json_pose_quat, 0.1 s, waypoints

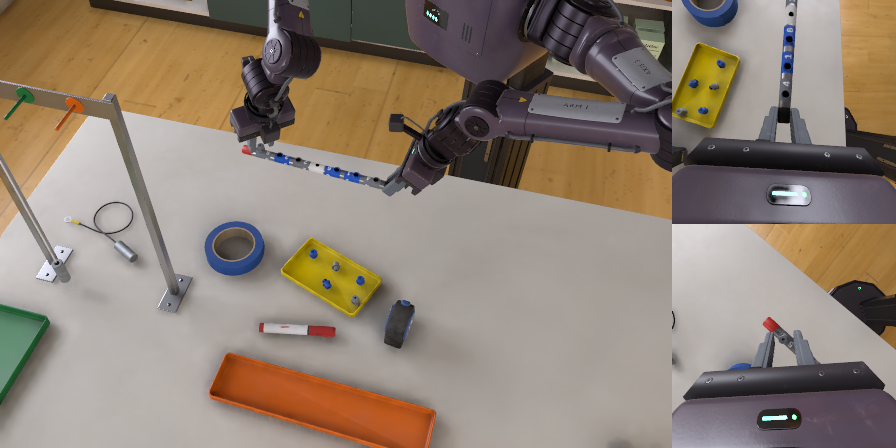R 498 -138 126, -8 -30 -95, -97 26 0, 27. L 372 101 108, 23 -46 -86, -89 -46 1, 17. Base. Camera 1029 683 1086, -41 -47 -78, -75 67 0
{"right": {"position": [0.498, -0.138, 0.126], "rotation": [0.126, 0.602, -0.783, 0.096], "gripper": 0.027}, "left": {"position": [0.372, 0.101, 0.108], "rotation": [0.143, 0.825, -0.499, 0.223], "gripper": 0.017}, "base": [0.000, 0.000, 0.000]}

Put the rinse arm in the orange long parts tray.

{"right": {"position": [0.497, -0.138, 0.126], "rotation": [0.071, 0.873, -0.463, 0.138]}, "left": {"position": [0.371, 0.101, 0.108], "rotation": [0.142, 0.829, -0.492, 0.225], "gripper": 0.000}}
